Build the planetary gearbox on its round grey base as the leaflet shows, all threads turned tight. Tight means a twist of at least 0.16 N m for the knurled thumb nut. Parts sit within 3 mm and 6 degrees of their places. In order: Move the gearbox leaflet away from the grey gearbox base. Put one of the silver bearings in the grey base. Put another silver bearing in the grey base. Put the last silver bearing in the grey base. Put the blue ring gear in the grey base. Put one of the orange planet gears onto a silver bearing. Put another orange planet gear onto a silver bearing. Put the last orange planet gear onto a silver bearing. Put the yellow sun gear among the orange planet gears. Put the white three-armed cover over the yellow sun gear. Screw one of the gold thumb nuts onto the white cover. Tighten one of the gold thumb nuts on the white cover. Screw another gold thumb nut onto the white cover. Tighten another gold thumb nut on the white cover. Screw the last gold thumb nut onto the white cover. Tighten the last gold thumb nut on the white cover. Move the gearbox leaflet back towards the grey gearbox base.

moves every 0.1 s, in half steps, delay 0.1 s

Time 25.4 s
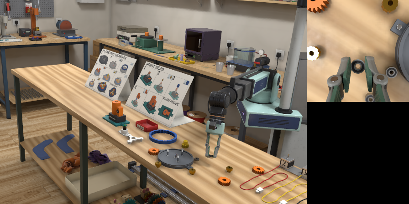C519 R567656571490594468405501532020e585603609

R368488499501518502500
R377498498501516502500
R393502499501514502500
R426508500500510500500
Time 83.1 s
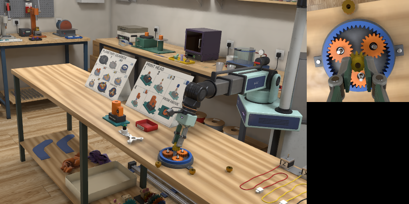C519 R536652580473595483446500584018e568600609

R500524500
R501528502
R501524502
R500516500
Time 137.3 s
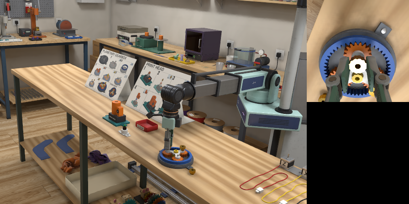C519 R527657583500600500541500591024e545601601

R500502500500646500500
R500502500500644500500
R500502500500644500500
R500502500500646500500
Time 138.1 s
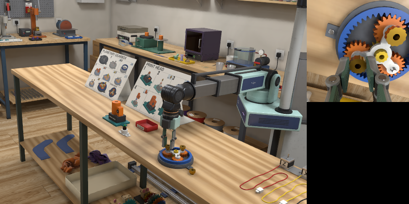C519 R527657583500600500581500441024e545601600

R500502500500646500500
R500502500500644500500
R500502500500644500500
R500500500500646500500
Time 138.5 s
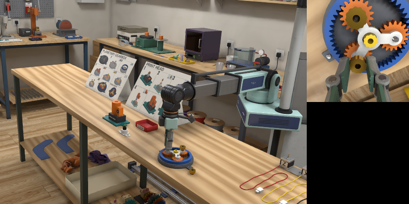C519 R527657583500600500506500400024e545601600

R500500500500646500500
R500500500500646500500
R500500500500646500500
R500500500500646500500
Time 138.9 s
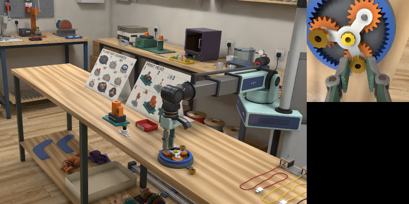C519 R527657583500600500426500433024e545601600

R500500500500644500500
R500500500500644500500
R500500500500636500500
R499500498500596500500
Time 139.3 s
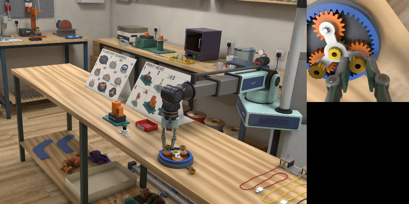C519 R527657583500600500401500514024e545601600

R499500498500550500500
hold
hold
hold
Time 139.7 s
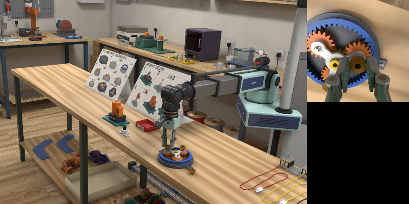C519 R527657583500600500416500554024e544601600

R499500498500500500510
R499500498500500500507
R500500500
hold
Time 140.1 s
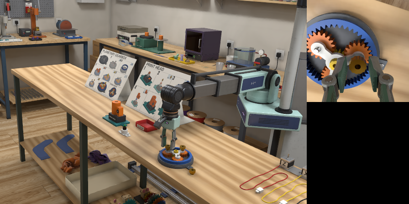C519 R527657583500600500416500555034e544601600

R501500502500492500500
R500500500500452500500
R500500500500406500500
R500500500500374500500
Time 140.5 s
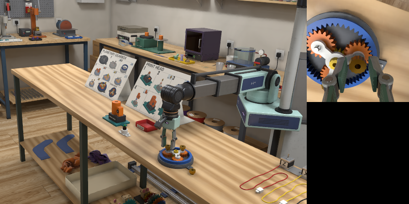C519 R527657583500600500409500541031e544601600

R500500500500362500500
R500500500500358500500
R500500500500358500500
R500500500500358500500
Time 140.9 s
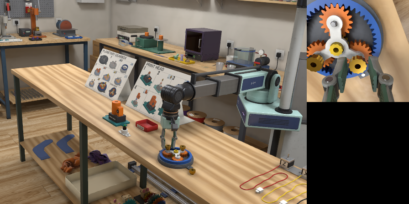C519 R527657583500600500405500470031e545601600

R500500500500360500500
R500500500500358500500
R500500500500358500500
R500500500500358500500
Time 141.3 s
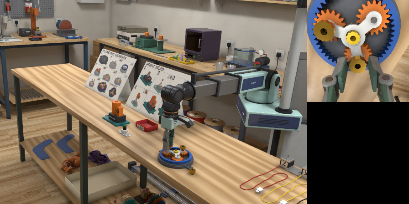C519 R527657583500600500461500408031e545601600

R500500500500360500500
R500500500500360500500
R500500500500358500500
R500500500500358500500
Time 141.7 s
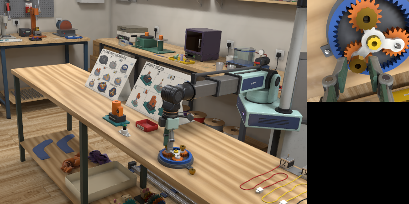C519 R527657583500600500544500410031e545601601

R500500500500358500500
R500500500500360500500
R500500500501360502500
R500500500501358502500
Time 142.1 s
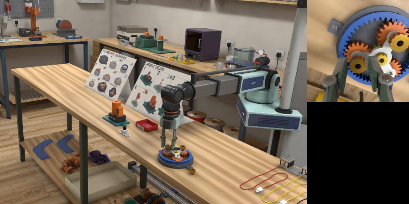C519 R527657583500600500597500476031e545601601

R500500500500358500500
R500500500500358500500
R500500500500358500500
R500500500500358500500
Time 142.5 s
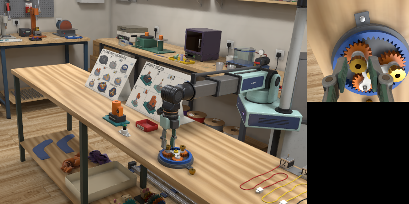C519 R527657583500600500575500567031e545601601

R500500500500366500500
R500500500500402500500
R500500500500442500469
hold
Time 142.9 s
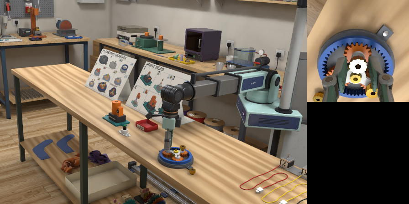C519 R527657583500600500516500599031e544601601

R500500500500492500500
hold
hold
hold
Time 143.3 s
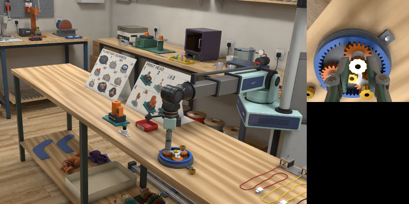C519 R527657583500600500505500600024e544601601

R500500500500508500500
R500500500500548500500
R500500500500594500500
R500500500500628500500
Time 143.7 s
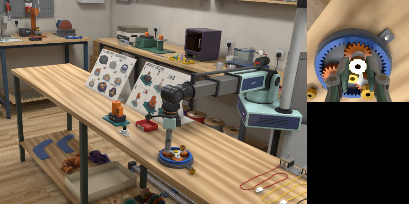C519 R527657583500600500514500599024e544601601

R500500500500640500500
R500500500500642500500
R500500500500642500500
R499500498500642500500
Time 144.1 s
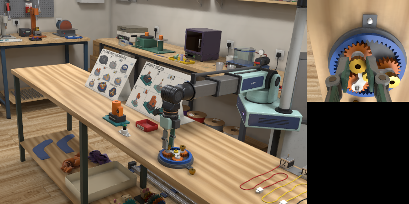C519 R527657583500600500581500559024e545601601

R499500498500644500500
R499500498500644500500
R499500498500644500500
R499500498500642500500
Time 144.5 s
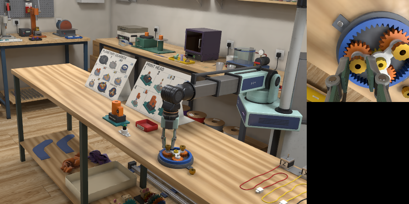C519 R527657583500600500597500476024e545601601

R499500498500642500500
R499500498500644500500
R499500498500644500500
R499500498500644500500
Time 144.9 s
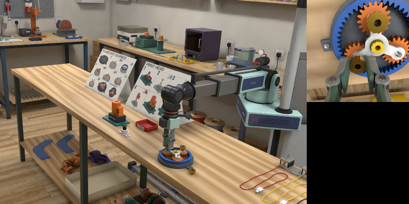C519 R527657583500600500544500410024e545601600

R499500498500642500500
R499500498500642500500
R500500500500642500500
R500500500500644500500
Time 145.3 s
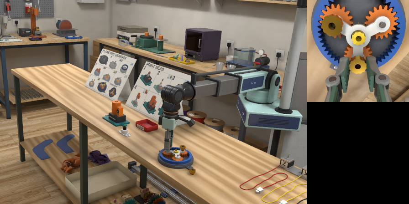C519 R527657583500600500459500409024e545601600

R500500500500644500500
R500500500500644500500
R500500500500642500500
R500500500500642500500
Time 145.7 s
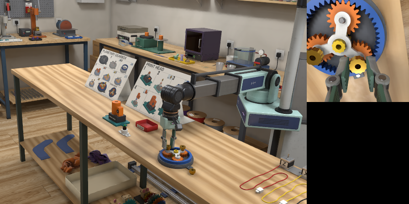C519 R527657583500600500404500473024e545601600

R500500500500636500500
R500500500500596500500
hold
hold
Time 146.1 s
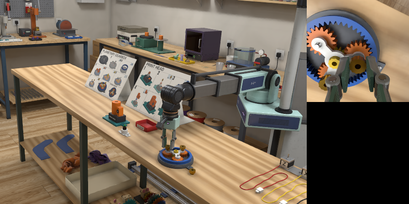C519 R527657583500600500413500549024e544602600

hold
hold
R500500500500500500510
R500500500500500500507
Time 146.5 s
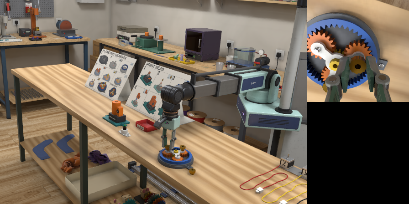C519 R527657583500600500416500555024e544602600

hold
hold
R500500500500492500500
R500500500500452500500
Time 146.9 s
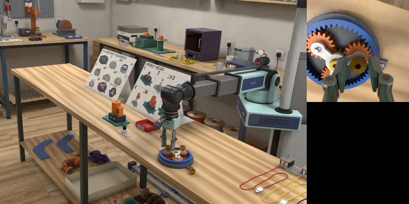C519 R527657583500600500416500554031e544602600

R500500500500408500500
R500500500500374500500
R500500500500362500500
R500500500500360500500
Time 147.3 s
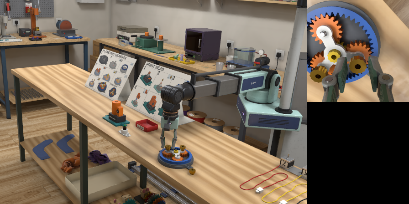C519 R527657583500600500400500502031e544602600

R500500500500360500500
R500500500500358500500
R500500500500358500500
R500500500500358500500
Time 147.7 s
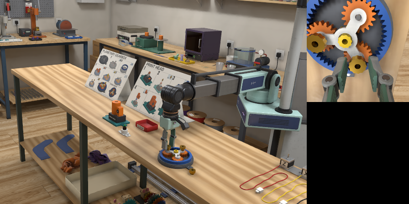C519 R527657583500600500433500426031e545602600

R500500500500358500500
R500500500500358500500
R500500500500360500500
R500500500500360500500
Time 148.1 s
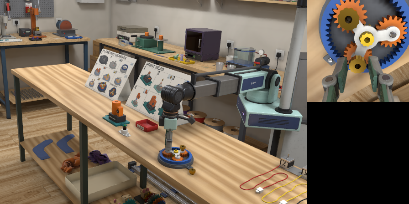C519 R527657583500600500514500401031e545602600

R500500500500358500500
R500500500500358500500
R500500500500358500500
R500500500500360500500
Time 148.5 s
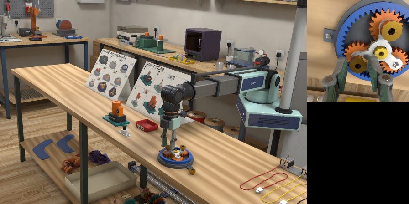C519 R527657583500600500584500446031e545602601

R500500500500358500500
R500500500500358500500
R500500500500358500500
R500500500500360500500
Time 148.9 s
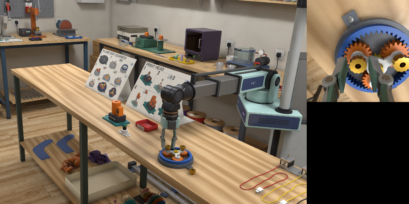C519 R527657583500600500596500529031e545602601

R500500500500360500500
R500500500500358500500
R500500500500366500500
R500500500498400501500
